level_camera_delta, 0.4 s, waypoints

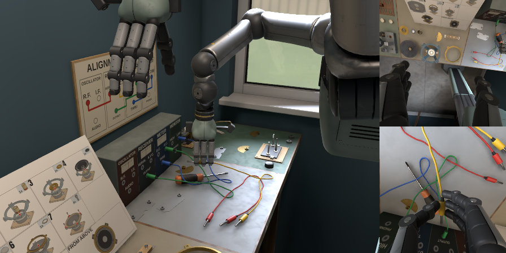R 46 509 995, 0 100 0, -3 0 -100, 8, tips 0 -14 144, 23 7 145, 0 11 147, -23 9 146. L -64 128 556, 0 100 0, 36 0 93, 126, tips 0 76 145, 23 -74 147, 0 -74 147, -23 -74 147. Base. Camera 622, 0 37 93, 100 0 0

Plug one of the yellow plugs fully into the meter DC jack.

R431511548500531500492t500517492i500493497m500488496r500490496 L500500500500500500500 B500500500
